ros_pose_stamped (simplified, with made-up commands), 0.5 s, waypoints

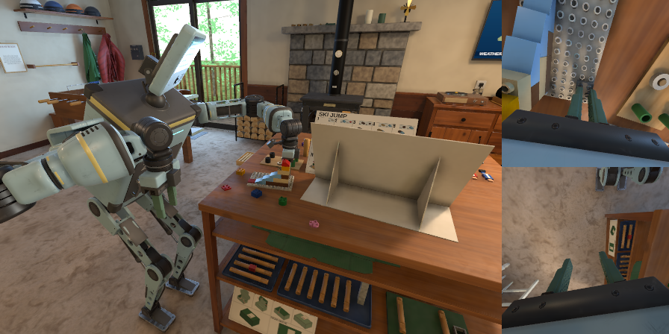R 399 -285 150, 0 1 -100, -18 98 1, 50. L 572 286 29, 0 0 -100, -18 98 0, 12. Base. Camera 840 -710 540, -37 82 -43, 91 41 0
right_pose: {position: {x: 0.3990, y: -0.2849, z: 0.1504}, orientation: {x: -0.091, y: 0.996, z: 0.003, w: 0.001}}
right_gripper: {position: 0.0505}
left_pose: {position: {x: 0.5724, y: 0.2864, z: 0.0288}, orientation: {x: 0.090, y: -0.996, z: 0.002, w: 0.002}}
left_gripper: {position: 0.0118}
base: {forward: 0.0000, left: 0.0000, turn_left: 0.000}

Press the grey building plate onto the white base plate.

right_pose: {position: {x: 0.4004, y: -0.2846, z: 0.1500}, orientation: {x: -0.091, y: 0.996, z: 0.003, w: 0.000}}
left_pose: {position: {x: 0.5713, y: 0.2868, z: 0.0465}, orientation: {x: 0.089, y: -0.996, z: 0.001, w: 0.004}}
left_gripper: {position: 0.0498}
base: {forward: 0.0001, left: 0.0000, turn_left: 0.000}
